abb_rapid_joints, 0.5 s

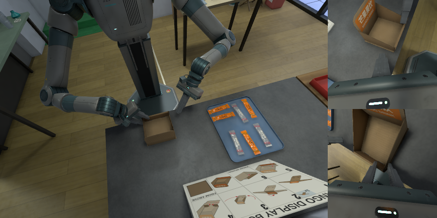R joints 45 32 -60 106 -108 82 48, 517 -59 48, -9 42 -90, 21 -88 -43, 38. L joints 26 43 -40 121 -124 72 -8, 532 142 66, 28 -50 -82, -87 -49 0, 0. Torso joints 755. Base. Camera 929 30 763, -53 4 -85, 25 96 -11
T_ROB_R: MoveAbsJ [45.3,32.3,-60.2,106.3,-108.2,81.8,47.5], vmax, fine, tool0;
T_ROB_R: g_MoveTo 38.4;
T_ROB_L: MoveAbsJ [25.7,42.8,-40.5,121.0,-123.9,71.7,-8.4], vmax, fine, tool0;
T_ROB_L: g_MoveTo 0.0;
Set_torso [754.7];
Set_base [0.0,0.0,0.0];

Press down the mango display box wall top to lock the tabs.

T_ROB_R: MoveAbsJ [49.1,40.6,-58.7,120.1,-113.3,85.9,52.2], vmax, fine, tool0;
T_ROB_R: g_MoveTo 35.3;
T_ROB_L: MoveAbsJ [32.1,54.3,-33.6,103.1,-93.1,75.1,-46.8], vmax, fine, tool0;
T_ROB_L: g_MoveTo 36.0;
Set_base [-0.1,0.0,0.0];
